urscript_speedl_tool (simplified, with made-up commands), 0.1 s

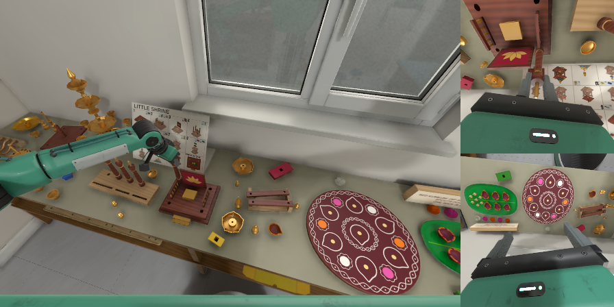R 587 256 259, 0 100 0, -100 0 0, 110. L -233 596 507, 15 95 26, -87 1 50, 24. Base. Head 0 47. Camera 773, 0 73 68, 100 0 0

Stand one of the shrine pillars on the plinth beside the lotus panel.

right: speedl(in_tool([0.000, 0.000, 0.000, 0.00, 0.00, 0.00]), a=5)
right: rq_move(0)
left: speedl(in_tool([0.008, 0.000, 0.029, 0.00, 0.00, 0.00]), a=5)
left: rq_move(255)
set_base([0.000, 0.000, 0.00])
set_head([0.00, 0.00])
